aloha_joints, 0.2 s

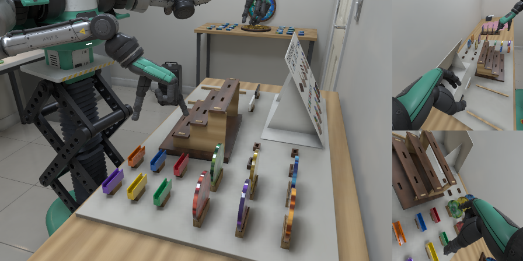R joints 62 63 -53 105 71 -63 -8, 541 -247 196, 12 -14 -98, 75 67 -1, 72, tips 15 -12 123, 15 106 124, 6 43 74, -10 40 66, -21 39 60. L joints 64 60 -21 65 97 -101 -26, 500 429 315, -22 -31 -92, -82 57 0, 40, tips 15 -19 125, 23 -74 125, 6 -74 125, -10 -40 66, -22 -39 59. Torso joints 288. Base. Camera 929 -804 501, -42 78 -46, 88 47 1
[1.110, 1.045, -0.370, 1.129, 1.688, -1.764, -0.454, 0.42, 0.015, -0.019, 0.125, 0.023, -0.074, 0.125, 0.006, -0.074, 0.125, -0.010, -0.040, 0.066, -0.022, -0.039, 0.059, 1.074, 1.092, -0.924, 1.834, 1.248, -1.099, -0.137, 0.75, 0.015, -0.012, 0.123, 0.015, 0.106, 0.124, 0.006, 0.043, 0.074, -0.010, 0.040, 0.066, -0.021, 0.039, 0.060, 0.288, 0.000, 0.000, 0.000]

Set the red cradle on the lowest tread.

[1.109, 1.046, -0.369, 1.132, 1.689, -1.763, -0.452, 0.42, 0.015, -0.019, 0.125, 0.023, -0.074, 0.125, 0.006, -0.074, 0.125, -0.010, -0.041, 0.066, -0.022, -0.039, 0.059, 1.049, 1.065, -0.923, 1.767, 1.361, -1.057, -0.381, 0.75, 0.015, -0.012, 0.123, 0.015, 0.106, 0.124, 0.006, 0.043, 0.074, -0.010, 0.040, 0.066, -0.021, 0.039, 0.059, 0.288, 0.000, 0.000, 0.000]
